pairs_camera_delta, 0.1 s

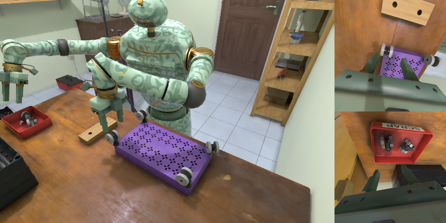R -678 -52 809, -12 99 12, 97 15 -21, 60. L -195 43 667, -2 82 57, 55 -47 69, 60. Base. Camera 549, 0 -82 -57

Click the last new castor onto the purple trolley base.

R: position x=+0 y=-1 z=+0 | L: position x=+17 y=-37 z=+14 rotation rx=+0.1 ry=+0.1 rz=-0.1 | base forward=+0 left=+0 turn_left=+0.0
